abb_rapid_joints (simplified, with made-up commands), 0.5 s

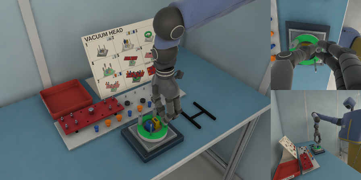R joints 115 30 -117 122 -70 14 -11, 615 -122 132, -6 -5 -100, -98 -16 6, 0, tips 0 -12 176, 15 13 178, -15 9 178. Torso joints 661. Base. Camera 101 261 755, 70 -35 -63, -45 -89 0
MoveAbsJ [115.5,30.3,-117.1,122.4,-70.3,14.2,-10.9], v10, fine, tool0;
g_MoveTo 0.2;
Set_thumb [0.0,-11.6,176.5];
Set_index [15.2,12.7,178.3];
Set_middle [-15.2,9.4,177.5];
Set_torso [660.7];
Set_base [0.0,0.0,0.0];

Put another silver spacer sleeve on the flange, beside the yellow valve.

MoveAbsJ [114.1,30.1,-117.8,122.3,-69.6,12.4,-10.8], v40, fine, tool0;
g_MoveTo 0.0;
Set_thumb [0.0,-7.1,174.6];
Set_index [15.2,6.9,176.1];
Set_middle [-15.2,6.8,176.2];
